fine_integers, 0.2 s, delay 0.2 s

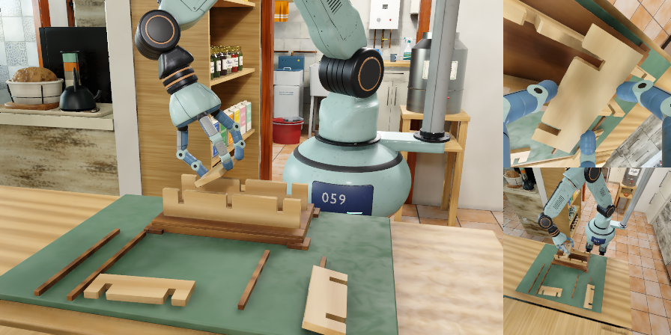R 402 -203 126, 1 47 -88, 0 88 47, 65, tips 0 -41 146, 34 21 146, -34 21 146. Base. Camera 1211 52 358, -93 -23 -27, -24 97 0
40165,-20266,12610,15,30410,7533,6527,0,-4133,14648,3434,2095,14600,-3442,2106,14588,0,0,0

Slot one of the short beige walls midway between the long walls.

40433,-16302,12810,-8,29829,9660,5077,0,-3585,14556,3208,1756,14543,-3222,1773,14532,14,-5,0
